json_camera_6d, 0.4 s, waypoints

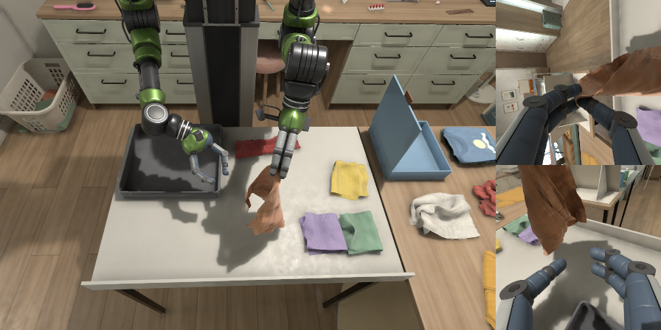R -88 29 818, 52 85 0, -80 49 -35, 31, tips 0 -24 145, 12 23 147, -12 23 147. L 71 12 639, -25 97 -3, 12 6 99, 0, tips 0 5 145, 12 -4 146, -12 -4 147. Base. Camera 868, 3 -55 -83
{"right": {"position": [-0.088, 0.029, 0.818], "rotation": [0.302, -0.182, -0.936, -0.800, 0.486, -0.353], "gripper": 0.031, "thumb": [0.000, -0.024, 0.145], "index": [0.012, 0.023, 0.147], "middle": [-0.012, 0.023, 0.147]}, "left": {"position": [0.071, 0.012, 0.639], "rotation": [-0.961, -0.244, 0.130, 0.118, 0.063, 0.991], "gripper": 0.000, "thumb": [0.000, 0.005, 0.145], "index": [0.012, -0.004, 0.146], "middle": [-0.012, -0.004, 0.147]}, "base": [0.000, 0.000, 0.000]}

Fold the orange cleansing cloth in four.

{"right": {"position": [-0.088, 0.029, 0.817], "rotation": [0.302, -0.182, -0.936, -0.800, 0.486, -0.353], "gripper": 0.031, "thumb": [0.000, -0.025, 0.145], "index": [0.012, 0.023, 0.147], "middle": [-0.012, 0.024, 0.146]}, "left": {"position": [0.071, 0.011, 0.639], "rotation": [-0.961, -0.244, 0.130, 0.118, 0.063, 0.991], "gripper": 0.001, "thumb": [0.000, -0.010, 0.137], "index": [0.012, 0.008, 0.140], "middle": [-0.012, 0.008, 0.140]}, "base": [0.000, 0.000, 0.000]}
